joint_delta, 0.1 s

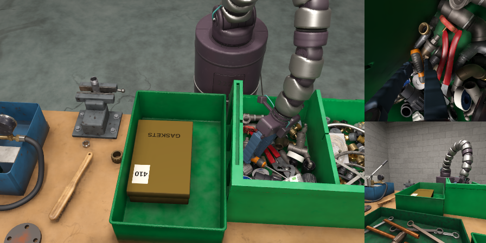R joints -19 13 -10 28 -10 10 -1, 493 87 53, 14 -31 -94, -65 69 -32, 40. Torso joints 114. Camera 1275 -99 1127, -65 -5 -76, -7 100 -1

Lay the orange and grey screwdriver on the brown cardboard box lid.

hold
